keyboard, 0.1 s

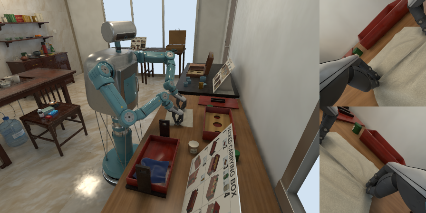R 110 648 979, 0 100 1, 97 0 -23, 0, tips 15 37 125, 23 46 124, 5 49 125. L 158 649 1177, 0 100 0, -97 0 23, 0, tips 14 -37 124, 26 -46 124, 4 -50 125. Base. Camera 664, -1 47 88, 100 3 0

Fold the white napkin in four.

R> r1 L> r2
